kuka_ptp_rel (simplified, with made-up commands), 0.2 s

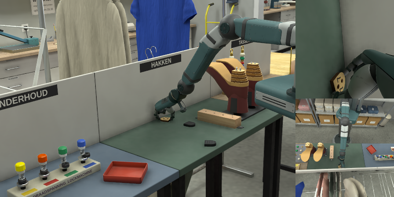R joints -21 76 68 -12 -46, 741 244 814, 44 -29 -85, 57 82 1, 29, tips 15 15 124, 15 75 125, 6 43 71. Torso joints 738. Base. Camera -925 1005 1440, 89 -36 -28, -39 -92 -4

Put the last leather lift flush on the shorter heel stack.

PTP_REL {A1 0.41, A2 -0.25, A3 -1.87, A4 5.50, A5 8.32}
GRIP(14.0)
SET_middle({middle_x 0.0, middle_y 0.0, middle_z -1.5})
